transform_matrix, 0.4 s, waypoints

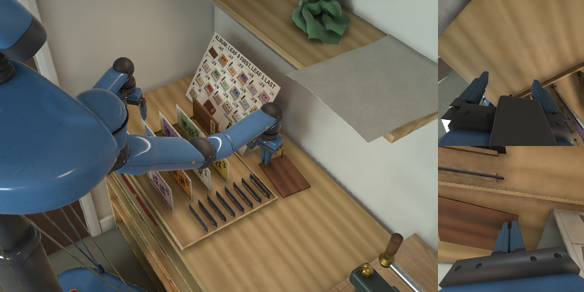R 651 -423 833, 0 0 -100, 20 98 0, 6. L 597 125 865, 0 0 -100, 26 -96 0, 94. Base. Camera -505 -810 2136, 62 31 -72, 46 -89 1
right matrix: -0.980 0.199 -0.003 0.651 0.199 0.980 0.000 -0.423 0.003 0.000 -1.000 0.833; gripper: 0.006
left matrix: 0.965 0.263 0.002 0.597 0.263 -0.965 -0.002 0.125 0.002 0.002 -1.000 0.865; gripper: 0.094
base: 0.000 0.000 0.000

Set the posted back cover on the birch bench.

right matrix: -0.980 0.199 -0.002 0.651 0.199 0.980 0.000 -0.423 0.002 -0.001 -1.000 0.863; gripper: 0.000
left matrix: 0.965 0.263 0.003 0.597 0.263 -0.965 -0.002 0.125 0.002 0.002 -1.000 0.865
